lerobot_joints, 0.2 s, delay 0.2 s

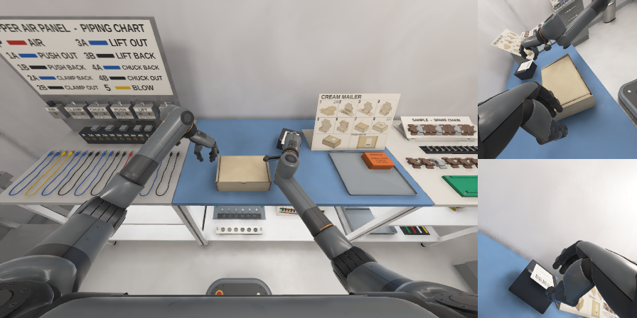R joints 15 16 -22 79 -57 -45 83, 700 -245 981, 62 -27 -74, 69 -26 67, 36, tips 17 20 124, 26 73 124, 6 73 124, -13 40 67. L joints 37 31 -24 90 67 -90 -39, 588 141 998, -8 12 -99, -21 97 14, 25, tips 17 -26 124, 25 -68 124, 6 -68 125, -15 -68 120. Torso joints 763. Base. Head 0 49. Camera 128 1 1516, 66 0 -75, 0 -100 0
{"right_j1.pos": 15.0, "right_j2.pos": 16.5, "right_j3.pos": -22.4, "right_j4.pos": 78.9, "right_j5.pos": -57.3, "right_j6.pos": -44.6, "right_j7.pos": 82.7, "right_grip.pos": 38, "right_thumb_x.pos": 17.2, "right_thumb_y.pos": 20.5, "right_thumb_z.pos": 123.7, "right_index_x.pos": 26.0, "right_index_y.pos": 73.4, "right_index_z.pos": 124.4, "right_middle_x.pos": 5.6, "right_middle_y.pos": 73.4, "right_middle_z.pos": 124.3, "right_ring_x.pos": -13.1, "right_ring_y.pos": 40.2, "right_ring_z.pos": 67.2, "left_j1.pos": 37.1, "left_j2.pos": 31.4, "left_j3.pos": -23.6, "left_j4.pos": 90.3, "left_j5.pos": 67.0, "left_j6.pos": -90.2, "left_j7.pos": -39.5, "left_grip.pos": 27, "left_thumb_x.pos": 16.8, "left_thumb_y.pos": -26.0, "left_thumb_z.pos": 124.0, "left_index_x.pos": 25.4, "left_index_y.pos": -67.8, "left_index_z.pos": 124.4, "left_middle_x.pos": 5.6, "left_middle_y.pos": -68.1, "left_middle_z.pos": 124.7, "left_ring_x.pos": -14.5, "left_ring_y.pos": -68.4, "left_ring_z.pos": 120.5, "t1.pos": 763.2, "forward.pos": 0.0, "left.pos": 0.0, "turn_left.pos": 0.0, "pan.pos": 0.0, "tilt.pos": 48.6}

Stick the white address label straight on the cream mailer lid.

{"right_j1.pos": 18.5, "right_j2.pos": 18.1, "right_j3.pos": -23.0, "right_j4.pos": 67.9, "right_j5.pos": -65.3, "right_j6.pos": -38.6, "right_j7.pos": 95.4, "right_grip.pos": 38, "right_thumb_x.pos": 17.0, "right_thumb_y.pos": 20.5, "right_thumb_z.pos": 123.7, "right_index_x.pos": 25.7, "right_index_y.pos": 73.7, "right_index_z.pos": 124.1, "right_middle_x.pos": 5.6, "right_middle_y.pos": 73.8, "right_middle_z.pos": 124.1, "right_ring_x.pos": -13.1, "right_ring_y.pos": 40.2, "right_ring_z.pos": 67.3, "left_j1.pos": 37.1, "left_j2.pos": 31.4, "left_j3.pos": -23.6, "left_j4.pos": 90.3, "left_j5.pos": 67.0, "left_j6.pos": -90.2, "left_j7.pos": -39.5, "left_grip.pos": 27, "left_thumb_x.pos": 16.9, "left_thumb_y.pos": -25.9, "left_thumb_z.pos": 124.0, "left_index_x.pos": 25.4, "left_index_y.pos": -67.9, "left_index_z.pos": 124.4, "left_middle_x.pos": 5.6, "left_middle_y.pos": -68.4, "left_middle_z.pos": 124.9, "left_ring_x.pos": -14.4, "left_ring_y.pos": -68.5, "left_ring_z.pos": 120.4, "t1.pos": 763.2, "forward.pos": 0.0, "left.pos": 0.0, "turn_left.pos": 0.0, "pan.pos": -0.1, "tilt.pos": 48.6}
